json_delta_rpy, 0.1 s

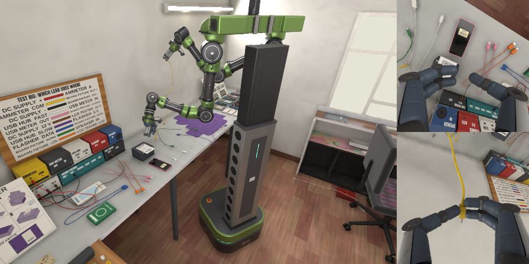R 504 346 1436, 38 50 -78, -79 61 0, 5, tips 0 -12 127, 12 10 130, -12 9 130. L 180 587 1042, 0 0 -100, -75 66 0, 19, tips 0 19 129, 12 -18 131, -12 -18 131. Base. Camera -992 860 1757, 76 -40 -50, -46 -89 2

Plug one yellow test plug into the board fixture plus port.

{"right": {"position": {"x": 1.9, "y": 17.3, "z": 14.2}, "rotation": {"roll": -0.3, "pitch": -0.1, "yaw": 0.4}, "grip": 0.00}}
